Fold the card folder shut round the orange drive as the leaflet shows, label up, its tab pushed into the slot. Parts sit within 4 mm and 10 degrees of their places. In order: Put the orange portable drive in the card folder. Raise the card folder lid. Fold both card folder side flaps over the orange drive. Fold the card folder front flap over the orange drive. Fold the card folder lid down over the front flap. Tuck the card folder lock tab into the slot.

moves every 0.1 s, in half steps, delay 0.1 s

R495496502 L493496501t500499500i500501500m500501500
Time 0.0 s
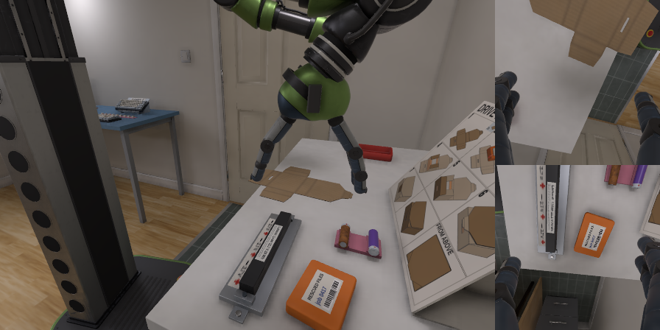C523 R521540331500600500598500479126t500425646i512574647m488574647e460454348 L548540448500600500402500521126t500575645i512426647m488426647e487451460

R496498498499508497500 L492496499496492500500t500491500i500509500m500509500
R498500495500520496500 L492498492488480501500t500488500i500512500m500512500
R501504487499536493500 L491500485481462503500t500489500i500511500m500511500
R504506482498552490500 L490500478472446505500t500489500i500511500m500511500
R507508479497566488500 L488500473466432509500t500497500i500500499m500500499
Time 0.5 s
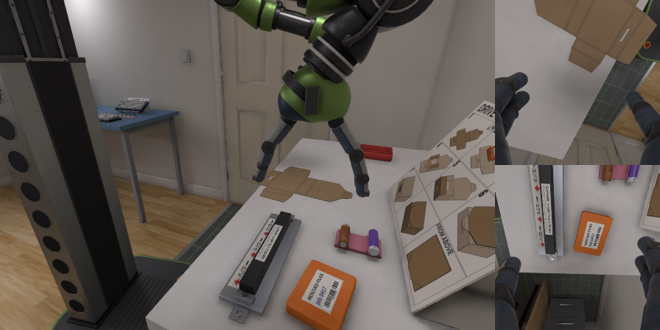C523 R522541329502600499595498468126t500425646i512574647m488574647e459455347 L548541447499600494400500510108t500563646i512438647m488438647e487451461

R508510477496576485500 L487500470459424513500t500493501i500505501m500505501
R510510476498580486500 L489500471456420516500t500497500i500503500m500503500
R510510478498582486500 L489500471453418517500i500505500m500505500
R510508478499582487500 L491498472454416519500t500498499
R509508480501582487500 L491498472454418521500t500498500
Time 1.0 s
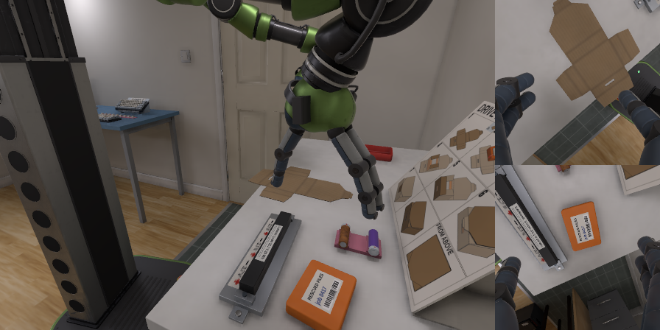C523 R525543325509599495571490431126t500425646i512574647m488574647e454459343 L547541441500596471406490467095t500556646i512444647m488444647e483457469

R508504482503584488500 L490498474452418525500t500488500i500509500m500509500
R507504484505584489500 L490498474452420525500t500499500i500501500m500501500
R506504485507584490500 L488496473451420527500t500494500i500505500m500505500
R506502487508582491500 L488494473450422528500t500505500i500497500m500497500
R505502489510582493500 L488492473450422530500
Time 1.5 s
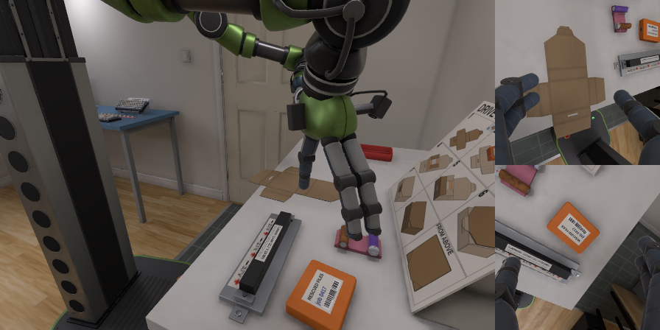C523 R527545321511599490517488402126t500425646i512574647m488574647e447466342 L546541434510582444443458429083t500550646i512450647m488450647e471469476

R503500493510582493500 L489490475449424532500
R502500495511580494500 L489490475448426534500
R500500496512578492500 L487490479450430535500
R500498496512570492500 L488490482454438530500
R499500497511560494500 L489492486462448527500
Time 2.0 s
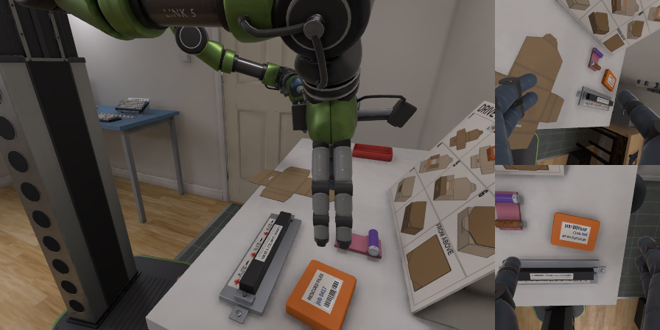C523 R528545320510599491464495407126t500425646i512574647m488574647e439472343 L545539429526565428492427432090t500554646i512447647m488447647e454480477

R499498497508542497500 L491494492472464518500
L493496495
L496498498492490503500
R499500502501504498500
hold
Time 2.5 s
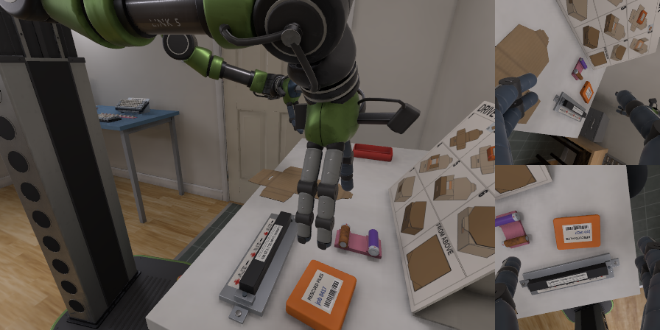C523 R528545319510599493444500417126t500425646i512574647m488574647e435475344 L544538427534557425513418444090t500554646i512447647m488447647e444485476

hold
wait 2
R497496501
R496496500 L496496500
hold
hold
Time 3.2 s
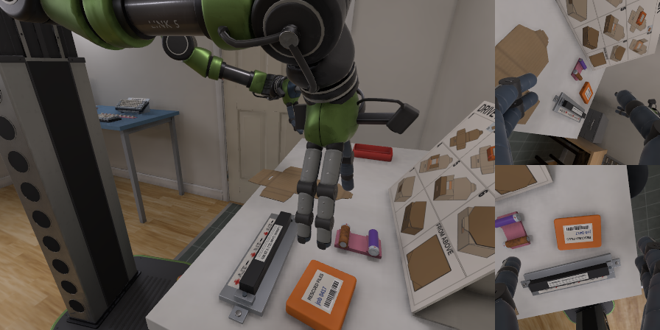C523 R528545319510599493443500418126t500425646i512574647m488574647e435475344 L544538427535556425513418444090t500554646i512447647m488447647e443485476

hold
hold
R497502501 L497502501
R497514501e504512500 L497514501e504514500
R497530501e504530500 L497530501e504532500
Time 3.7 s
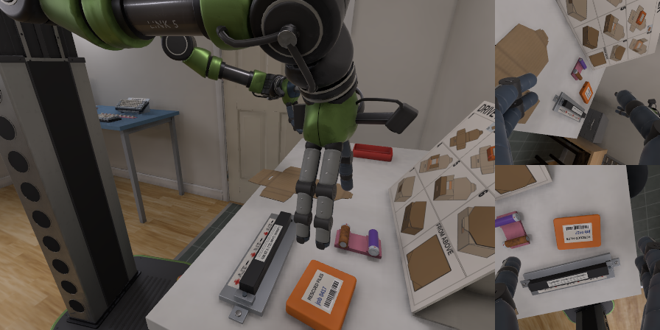C523 R528545319510599493443500418126t500425646i512574647m488574647e435475345 L543538427535556425513418444090t500554646i512447647m488447647e443485476

R497550501e505546498 L497550501e506548501
R497564501e507552499 L498566499e511554500
R499566502e507554499 L498566499e509556500
R499564502e505554498 L498564499e509556500
R497558501e505556498 L497558501e504556500
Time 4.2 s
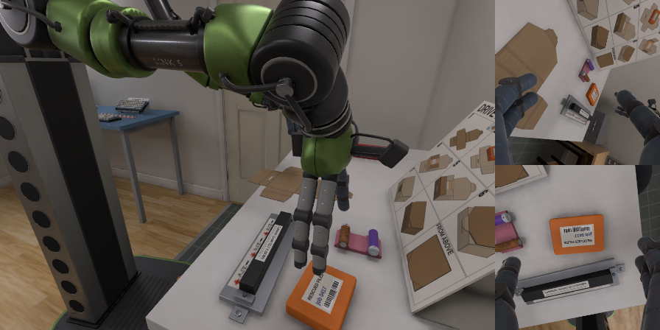C523 R528556319510599493443500418126t500425646i512574647m488574647e435483344 L543549427535556425513418444090t500554646i512447647m488447647e444493476

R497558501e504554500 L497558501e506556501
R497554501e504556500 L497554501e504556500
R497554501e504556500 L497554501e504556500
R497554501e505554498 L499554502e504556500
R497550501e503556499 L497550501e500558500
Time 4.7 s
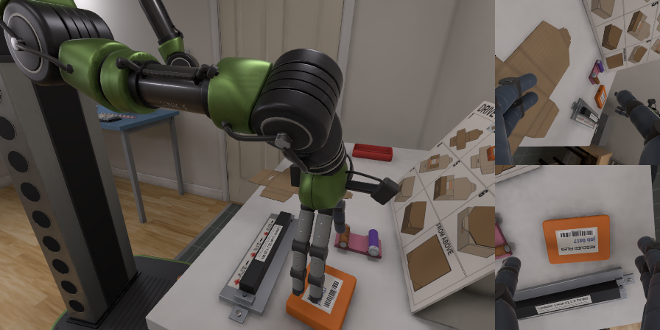C523 R528567319510599493443500418126t500425646i512574647m488574647e435494344 L543560427535556425513418444090t500554646i512447647m488447647e444504476

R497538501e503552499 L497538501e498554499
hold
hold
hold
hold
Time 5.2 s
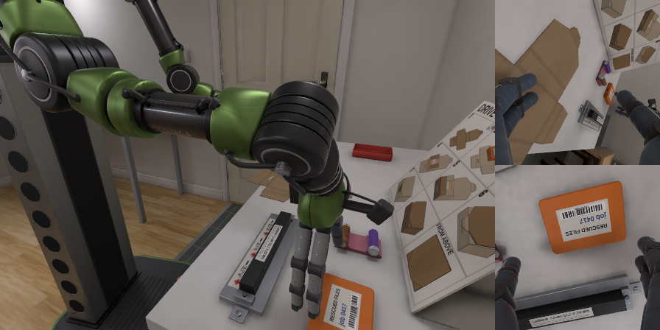C523 R528573319510599493443500418126t500425646i512574647m488574647e434503345 L543566427535556425513418444090t500554646i512447647m488447647e443513476

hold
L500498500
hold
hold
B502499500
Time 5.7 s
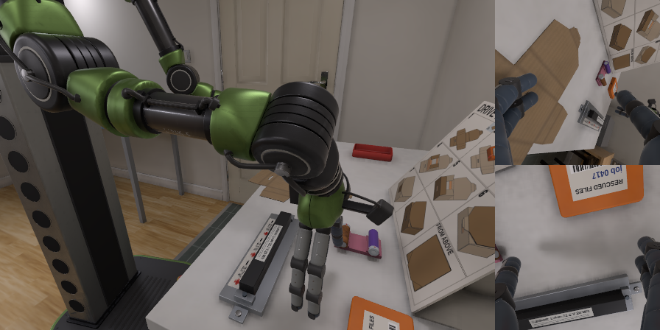C523 R528573319510599493443500418126t500425646i512574647m488574647e435503345 L544566427535556425513418444090t500554646i512447647m488447647e443513476

B511497500
B524493500
R503502497 B534490500
B538489500
B534491500
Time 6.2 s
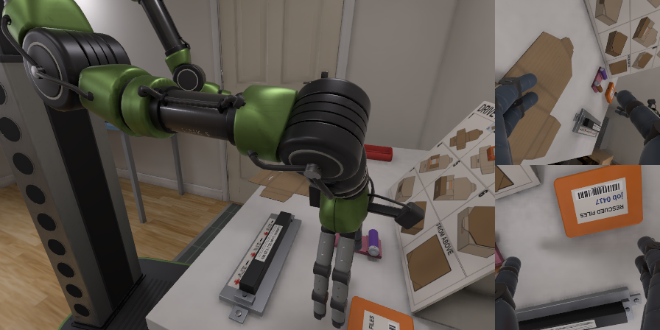C523 R534572316511599493443500418126t500425646i512574647m488574647e442503340 L550565424535556425512418445090t500554646i512447647m488447647e451513472

B523494500
hold
hold
hold
hold
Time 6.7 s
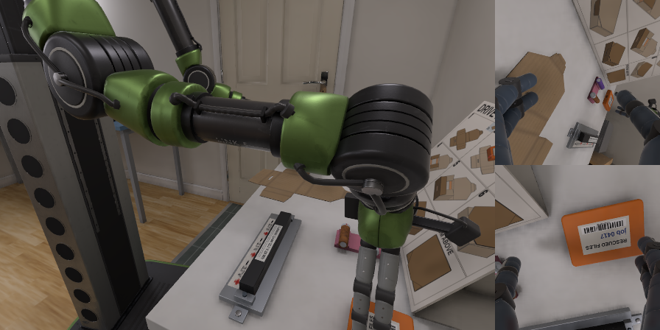C523 R544572311511599493443501418126t500425646i512574647m488574647e450504336 L559565419535556425512418444090t500554646i512447647m488447647e458514467

hold
hold
hold
hold
hold
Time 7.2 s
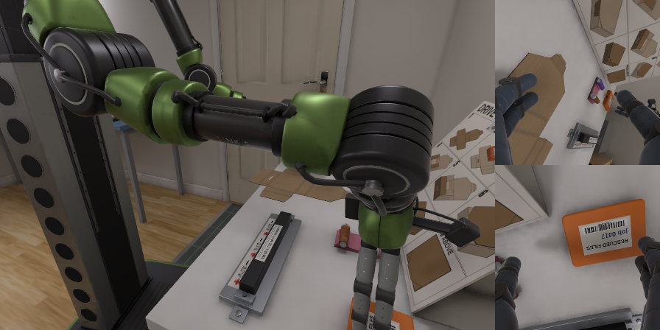C523 R545573310510599494443500418126t500425646i512574647m488574647e451503336 L560566418534556425513418444090t500554646i512447647m488447647e459513467

hold
hold
hold
R495506481499494497500 L500500500
R489512460495488496500
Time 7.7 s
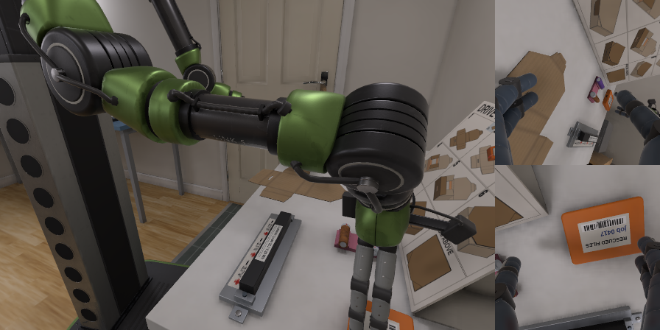C523 R544573311510599493443500418126t500425646i512574647m488574647e451503336 L560566419535556425513418444090t500554646i512447647m488447647e459513467

R484516443494482493500
R482520437494480493500
R486528452
R491536472
R496538489499496497500
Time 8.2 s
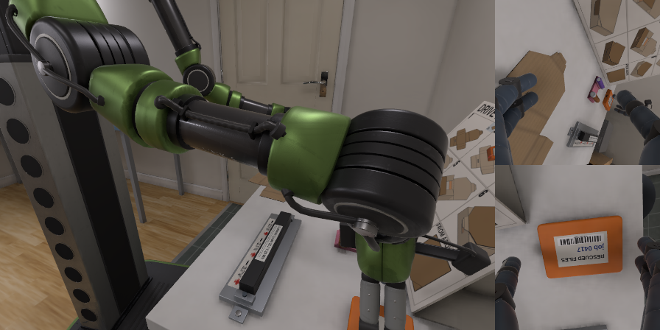C523 R542577301515599492452500412126t500425646i512574647m488574647e452501331 L559566419535556425513418444090t500554646i512447647m488447647e459513467

R496538498
R497532501
R497524501
hold
R497506501
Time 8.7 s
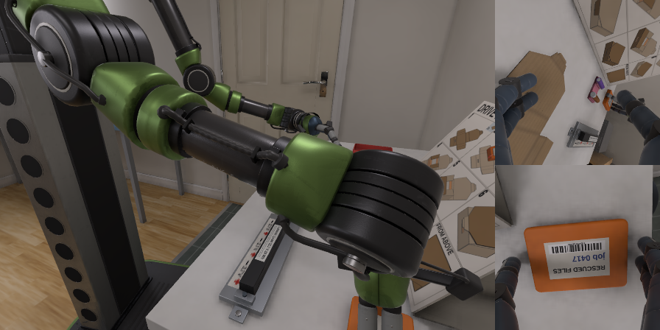C523 R542584300516598492453500412126t500425646i512574647m488574647e454499329 L560566419535556425513418444090t500554646i512447647m488447647e459513467

hold
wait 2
Rt500508500i500492500m500492500
Rt500512500i500488500m500488500
Rt500511500i500489500m500489500
Rt500501500i500499500m500499500
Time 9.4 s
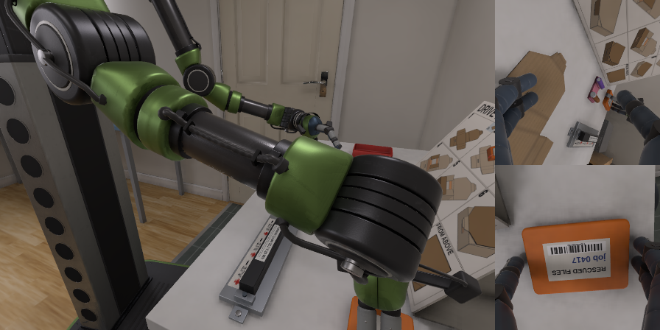C523 R542584300516598492453500412118t500432646i512567647m488567647e454499329 L560566419535556425513418444090t500554646i512447647m488447647e459513467

Rt500506501i500496501m500496501
Rt500514503i500490502m500490502
Rt500521502i500484502m500484502
hold
R497492501
R497482501t500517502i500485502m500485502
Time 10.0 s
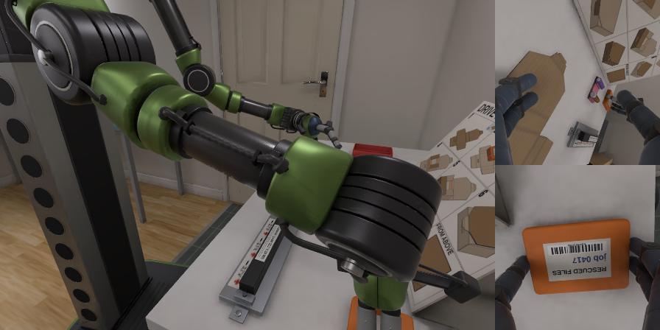C523 R542584300516598492453500412107t500439646i512562647m488562647e454499329 L560566419535556425513418444090t500554646i512447647m488447647e459513467

R501470507498492499500
R505464519496480498500
R510460537493462497500
R515454555490444493500
R518450569486428492500
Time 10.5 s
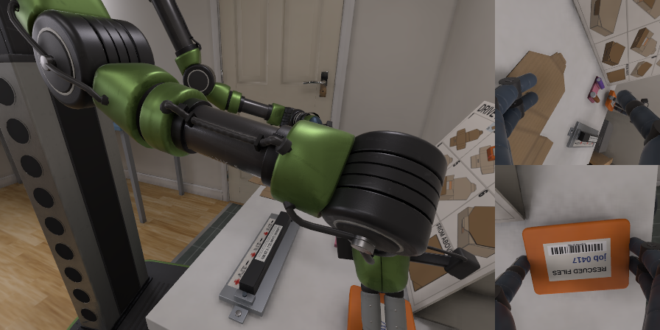C523 R543580303517598491464498407107t500439646i512562647m488562647e453500331 L560566419535556425513418444090t500554646i512447647m488447647e459513467

R518448578484420491500
R517452582482414490500
R515454585481412489500
R516458588481410487500
R515462590481410487500
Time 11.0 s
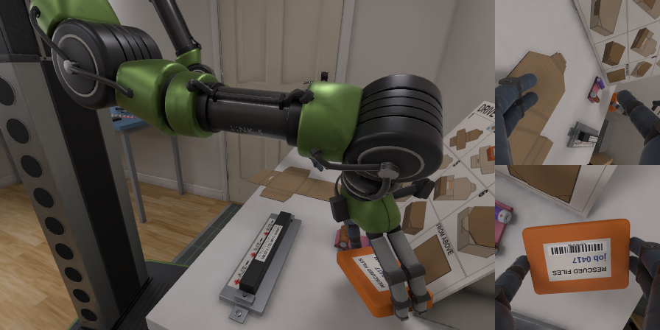C523 R547571318529596493516488402107t500439646i512562647m488562647e454501336 L560566419535556425513418444090t500554646i512447647m488447647e459513467

R514468592481412489500
R512472593479412489500
R510476596479412489500
R507480599479410489500
R505484603480410491500
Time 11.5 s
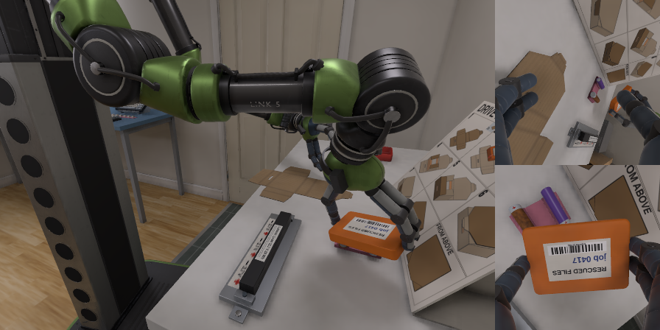C523 R550565336539592500566473430107t500439646i512562647m488562647e456501344 L560566419535556425513418444090t500554646i512447647m488447647e459513467

R502490606479410493500
R499492607481412494500
R494496609480412496500
R486498607480412496500
R481502607481410498500
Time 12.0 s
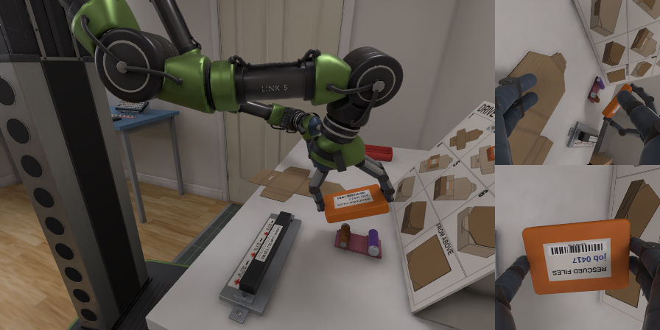C523 R550564356539591512591463483107t500439646i512562647m488562647e458501353 L560566419535556425513418444090t500554646i512447647m488447647e459513467

R473504606480410500500
R467508606481410503500
R459510604481410505500
R452514599479410508500
R443516595480410511500
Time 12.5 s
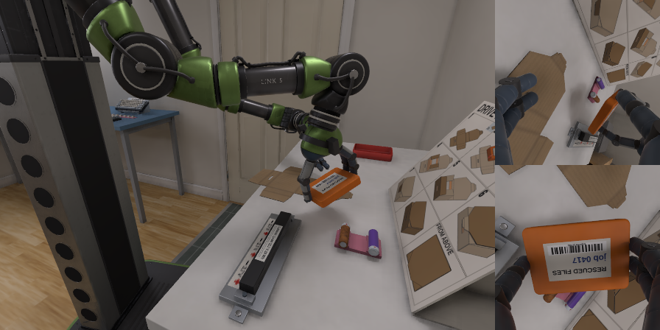C523 R545566377529593521583465542107t500439646i512562647m488562647e458502363 L560566419535556425513418444090t500554646i512447647m488447647e459513467

R437518588479412513500
R429520582479412517500
R421522575479414519500
R415524565478416521500
R410526555477418523500
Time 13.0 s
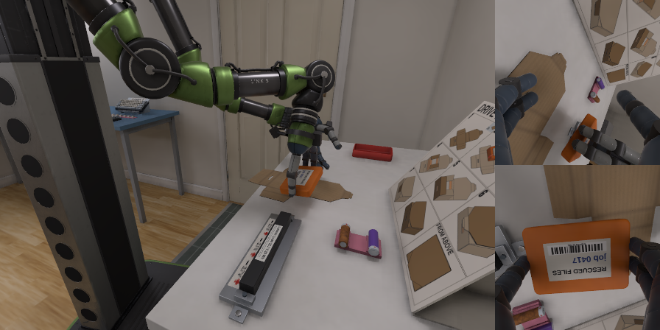C523 R532570393507598518547481586107t500439646i512562647m488562647e454503372 L560566419535556425513418444090t500554646i512447647m488447647e459513467

R416526542479428523500
R424522530481438522500
R442516518486456518500
R464508508
hold
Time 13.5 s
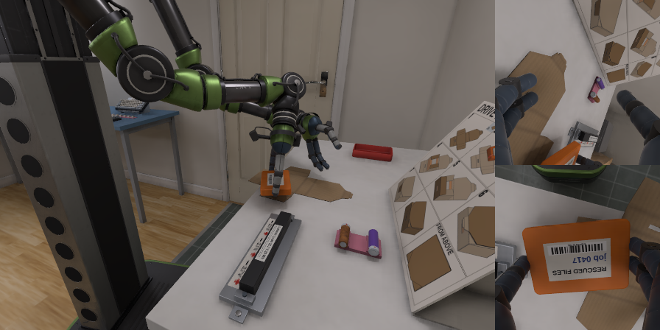C523 R517575400488599504507497600107t500439646i512562647m488562647e448505379 L560566419535556425513418444090t500554646i512447647m488447647e459513467

hold
hold
hold
B500502498
B500508494
B500518487
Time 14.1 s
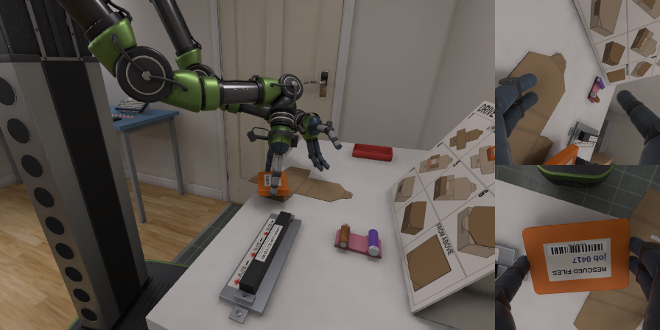C523 R516575400487599503505498600107t500439646i512562647m488562647e447505379 L560566419535556425513418444090t500554646i512447647m488447647e459513467

B500529479
B500538471
B501546465
B501552460
B502558456
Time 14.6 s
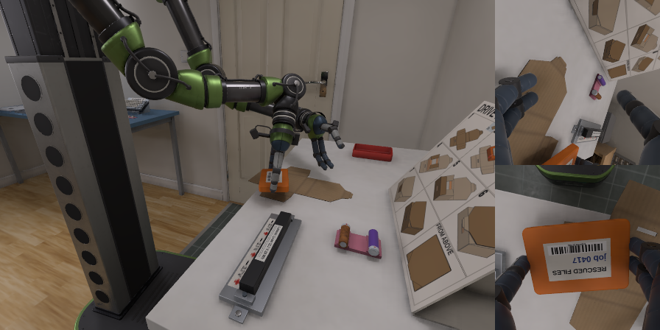C523 R518575406487599504514498599107t500439646i512562647m488562647e448505390 L563566421527556422507418443090t500554646i512447647m488447647e467513477

B502562453
B502565451
B502566450
B502565451
B502563452
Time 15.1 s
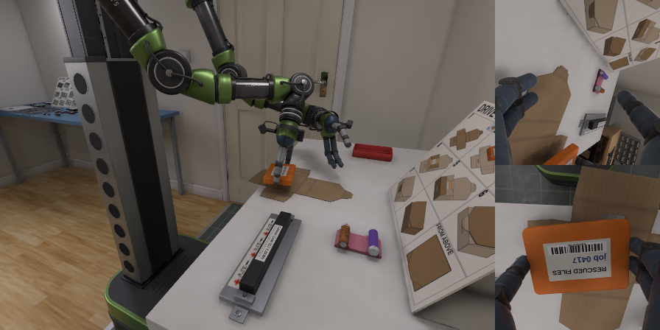C523 R524575417488599506531498595107t500439646i512562647m488562647e452505412 L571566423514556418498418443090t500554646i512447647m488447647e485513495

B502560455
B502555458
B501548464
R496498498 B501540469
B500531476
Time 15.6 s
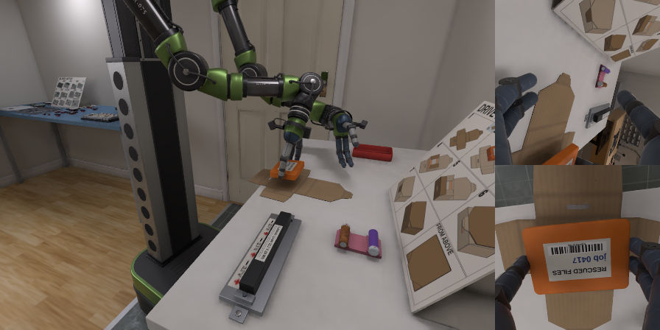C523 R530575424489599508544498590107t500439646i512562647m488562647e458505432 L578566424502556417490418444090t500554646i512447647m488447647e504513508

B500522483
B500512491
hold
hold
hold
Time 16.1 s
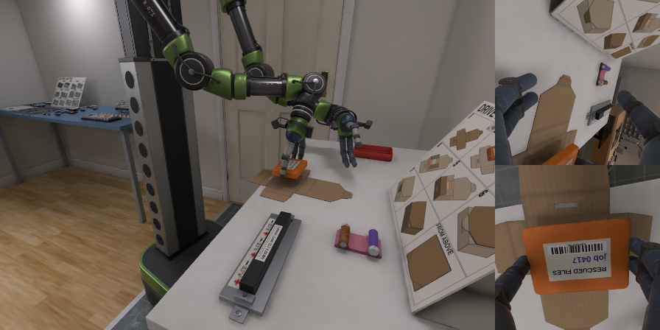C523 R532575427489599508548498588107t500439646i512562647m488562647e461506438 L580566424498556417487418445090t500554646i512447647m488447647e511513512

hold
hold
R496500498499502502500 L482500492
R492504492500502504500 L461504479
R490508489501504507500 L444506469
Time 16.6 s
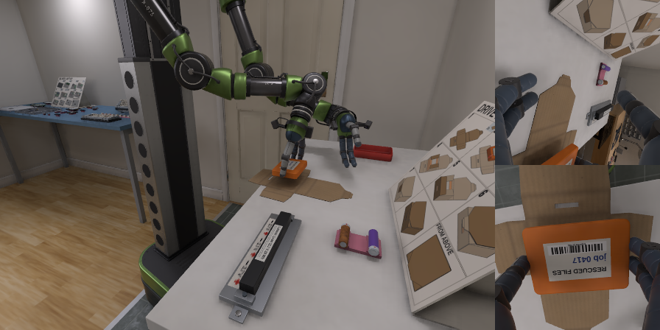C523 R532575427489599508548498588107t500439646i512562647m488562647e461505438 L580566424498556417487418445090t500554646i512447647m488447647e511513512

R488510488500504509500 L440510467
R491518492 L454520475
R495526496 L473534486
R496530498 L489542495
R498530499 L496542498
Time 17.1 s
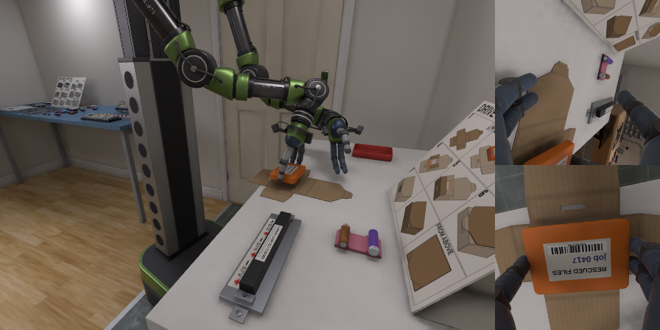C523 R531579425485598509550500586107t500439646i512562647m488562647e464504437 L571570419498556417487418444090t500554646i512447647m488447647e505515512

R498524499 L498536499
R498518499 L496526498
L496516500
hold
hold
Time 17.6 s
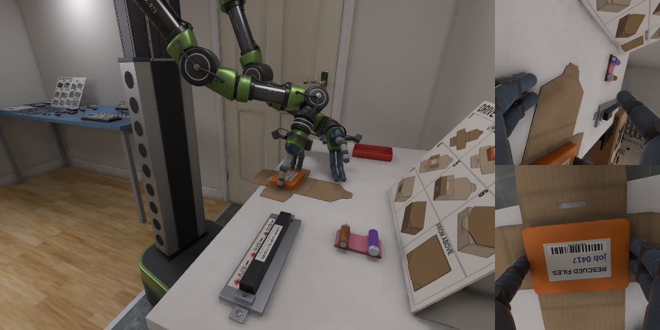C523 R531584425484598509550500586107t500439646i512562647m488562647e466503437 L571576418498556417487418445089t500554646i512447647m488448647e509513510

hold
hold
Lm500497500
hold
R496498498 Lm500496500
Lm500496499
Lm500495499
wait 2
R498498499t500508501i500492501m500492501 Lm500494500
Rt500499500i500500501m500500501
Rt500499500i500502500m500502500 L497498501m500494499
Rt500498500i500503500m500503500 Lm500494499
Rt500497500i500503500m500503500 Lm500493499
Rt500494500i500505500m500505500
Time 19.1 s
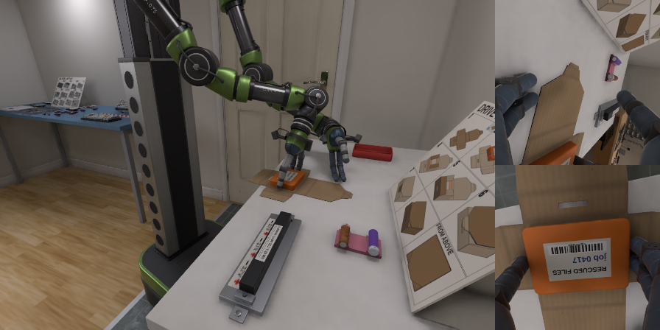C523 R531584425485598509550500586111t500436646i512565647m488565647e466503437 L571576418498556417487418445089t500554646i512447647m488448647e509513510

Rt500494500
Rt500495500 Lm500493499
Ri500501500
Ri500501499m500501499
R498504499503500499500 Lm500493499
R496512498503500497500
R496520498 Lm500492499
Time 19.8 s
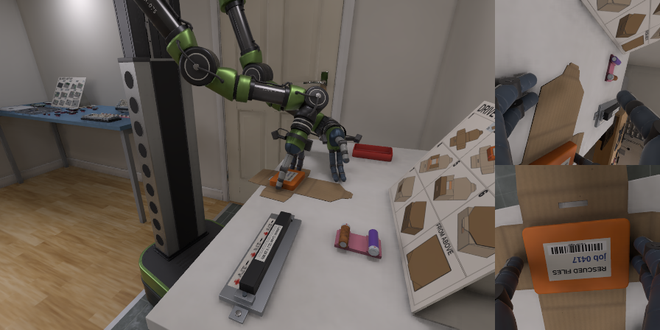C523 R531584425485598509550500586124t500428646i512570647m488570647e466502437 L571576418498556417487418445090t500554646i512447647m488448647e509513510

R496522500503500497500
R497520501 L495500496
R497518501 L492500488
Rt500501500 L488500482
R496518498m500500501 L487502479
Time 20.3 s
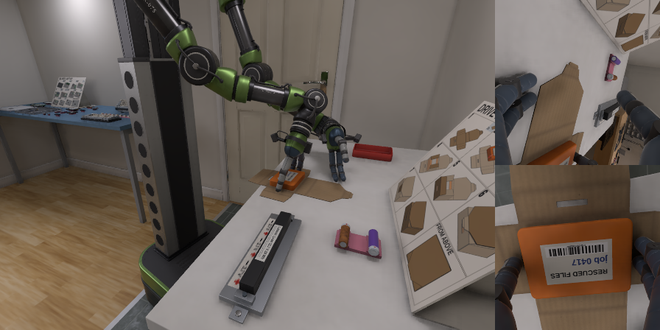C523 R531586425486598510550498586126t500427645i512570646m488570646e466502437 L570576418498556417487418445090t500554646i512447647m488446646e509513509

Rt500502500m500501501 L489502480m500495500
Rt500503501 L491502485
L492500488
L490496489m500497501
Rt500503501 L488490488m500498501
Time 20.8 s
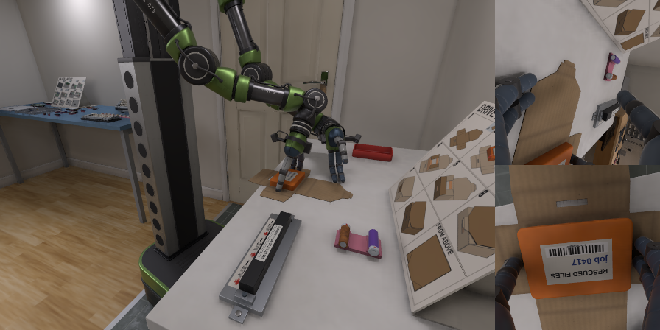C523 R531586425487599511551497586126t500427645i512570646m488570647e466502436 L569575416498557418486418444092t500554646i512447647m488444646e509513509

L486482487m500500501
Rt500504502 L485474489498500504500m500503501
L486468492498502504500m500507501
Rt500504502 L486462496501506507500m500511502
L486458498504514511500m500514502
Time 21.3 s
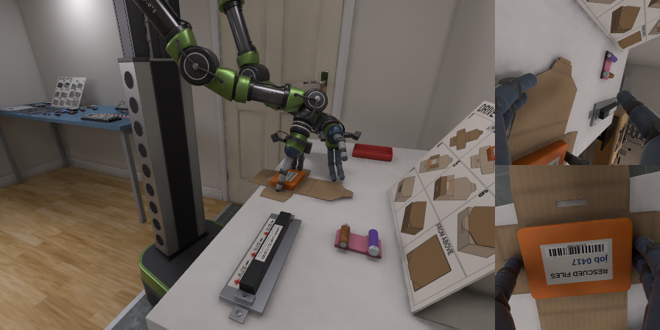C523 R531586424487599511551497586126t500427645i512570646m488571647e466502436 L567572414498557418486419443096t500554646i512447647m488435645e506514510

Rt500505502 L482456501504520515500m500517502
L481452505506524516500m500509501
L477452512508524517500m500501500
Rm500499499 L473454517509524515500
L483462530506518511500
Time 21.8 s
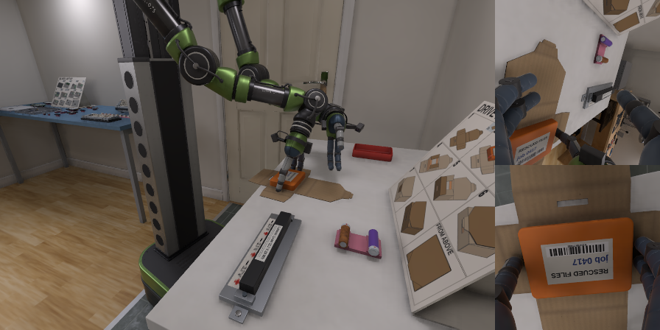C523 R531586424486599510551498586126t500428645i512570646m488571647e466502436 L564564415484559421486420442089t500554646i512447647m488450647e506514510

Rt500505502m500499500 L504476550m500498500
R496508500 L524488565
R496490500 L533496569
R495470502m500498501 L527500567502502501500
R495446502t500505501m500498501 L512498562
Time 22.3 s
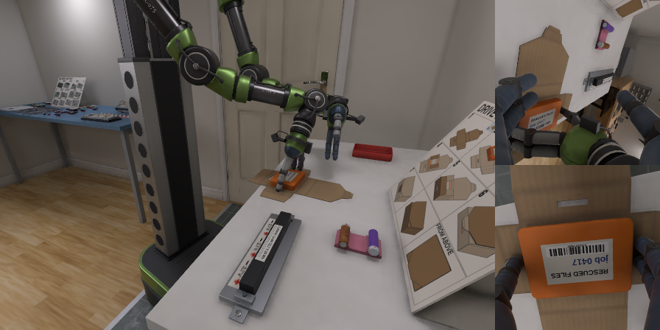C523 R531586424486599510551499586126t500428646i512570646m488572646e466502437 L564559424475560424485420441090t500554646i512447647m488447647e506515513

R495440502t500501500 L499498552
Rt500497499m500500501
R496478500m500501500 L493498516
R498492499t500497499
hold
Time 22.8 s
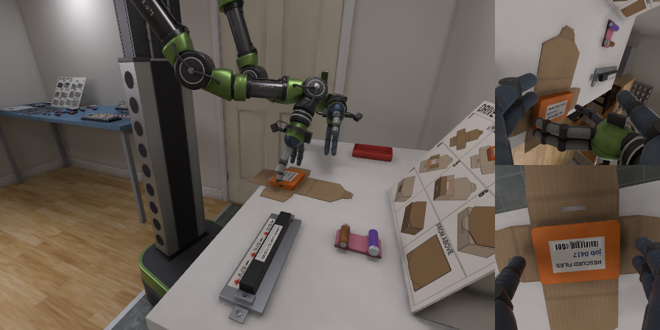C523 R530578425486598511550498586123t500430646i512570646m488571647e462505437 L566559433474561425485421441090t500554646i512447647m488447647e505515516

hold
hold
hold
hold
hold
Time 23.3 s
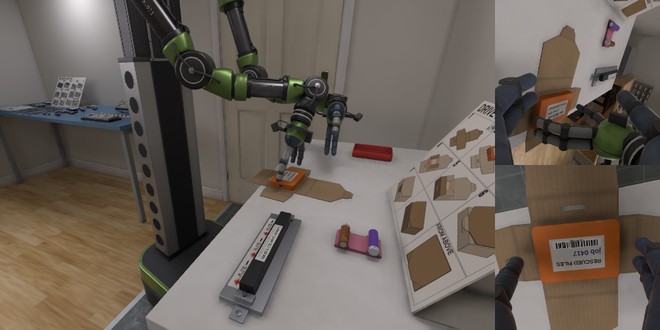C523 R531577425486598511550498586125t500429646i512570646m488571647e463505437 L566559433474561425485421441090t500554646i512447647m488447647e505515516

hold
R498512499 L505510485497496497500
R498526499 L513520471496490494500
R498538499 L519536456493484490500
R498542499 L521546448492480488500
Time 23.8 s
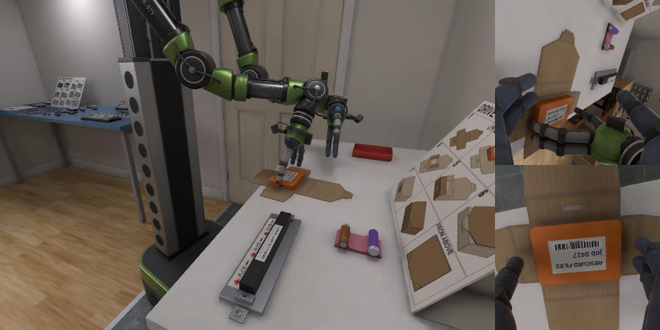C523 R531580425486598511550498586125t500429646i512570646m488571647e463504437 L567561431477560424485420441090t500554646i512447647m488447647e506515515

R498538499 L518554444492478488500
R496532500 L511558446493478486500
R497524501 L506554452492478488500
R497520501 L499550462494482489500
R496518500 L496540474495486491500
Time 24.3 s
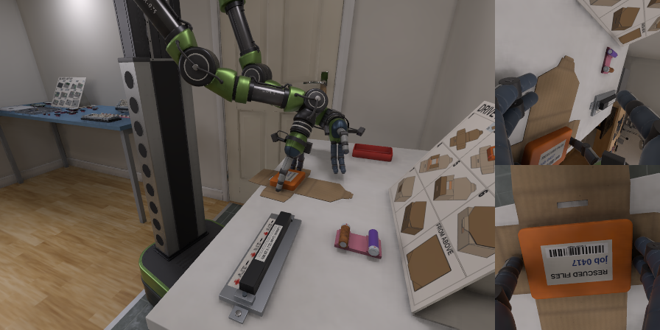C523 R531586425486598511550498586126t500428645i512570646m488571647e466503437 L571571420492557418487418444090t500554646i512447647m488447647e508514511

R496518498 L496530485
L494518484
R496518498 L491510481
Rm500499500 L488504477
Rt500502501 L487502479
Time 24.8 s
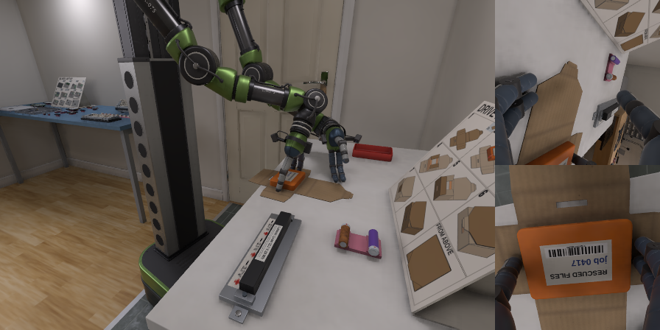C523 R531586425486599510551498586126t500427645i512570646m488571646e466502437 L569576417498556417487418445090t500554646i512447647m488447647e510513509

L491500485
Rt500503501m500499501 L492502488m500501500
L491504490
L491504490m500503500
Rt500504502 L490500489m500504501
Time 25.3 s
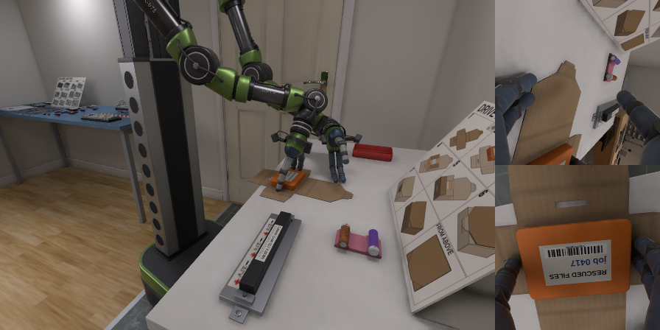C523 R531586425487599511551498586126t500427645i512570646m488571646e466502437 L569575415498557418486418444091t500554646i512447647m488444646e509513508

L489498491m500505501
Rt500505502m500499501 L487496490
L487496490m500508502
L486492492m500509502
Rt500506502 L486490492m500512502
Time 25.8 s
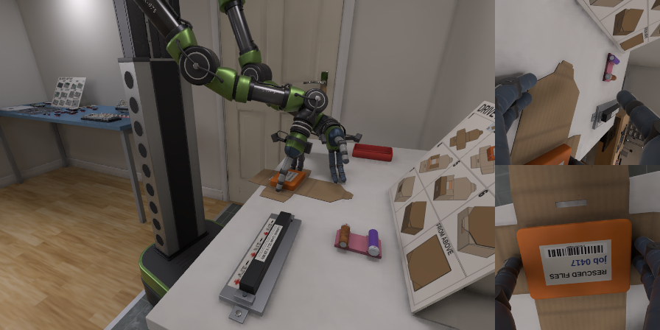C523 R531586425486599511551498586126t500427645i512570646m488571646e466502436 L569574414499557418485419444093t500554646i512447647m488440645e508513509

L488486493m500514502
L488484493m500516502
L490482493498502505500m500518502
Rt500506502 L489482495m500519502
L489480495498504505500m500520502
